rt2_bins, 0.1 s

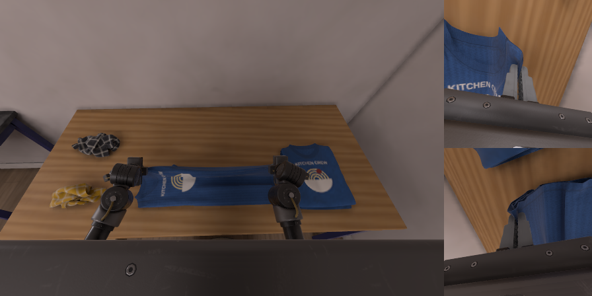R 486 -238 933, 57 -4 -82, -82 -2 -57, 3. L 476 368 933, 53 22 -82, 84 -2 54, 4. Base. Head 0 56. Camera 121 2 1629, 56 0 -83, 0 -100 0

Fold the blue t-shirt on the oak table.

0 135 128 120 127 138 128 252 135 128 121 125 138 129 251 128 128 128 128 128
